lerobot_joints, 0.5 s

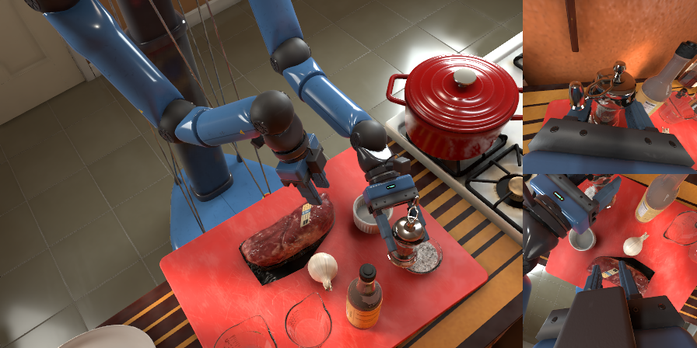R joints -21 34 95 4 -109 -9, 616 5 222, 29 18 -94, 52 -85 0, 32. L joints -6 26 72 25 -32 153, 786 91 162, 88 -32 -35, -34 -94 0, 55. Torso joints 757. Camera 1044 -306 1046, -53 24 -81, 57 81 -12
{"right_j1.pos": -21.1, "right_j2.pos": 34.1, "right_j3.pos": 94.9, "right_j4.pos": 3.7, "right_j5.pos": -109.4, "right_j6.pos": -8.5, "right_grip.pos": 35, "left_j1.pos": -6.0, "left_j2.pos": 25.9, "left_j3.pos": 72.4, "left_j4.pos": 25.2, "left_j5.pos": -31.5, "left_j6.pos": 153.0, "left_grip.pos": 59, "t1.pos": 756.9}

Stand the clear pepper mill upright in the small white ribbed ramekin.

{"right_j1.pos": -21.1, "right_j2.pos": 34.1, "right_j3.pos": 94.9, "right_j4.pos": 3.7, "right_j5.pos": -109.4, "right_j6.pos": -8.5, "right_grip.pos": 35, "left_j1.pos": -3.5, "left_j2.pos": 7.6, "left_j3.pos": 98.0, "left_j4.pos": 23.1, "left_j5.pos": -38.4, "left_j6.pos": 156.4, "left_grip.pos": 48, "t1.pos": 757.0}
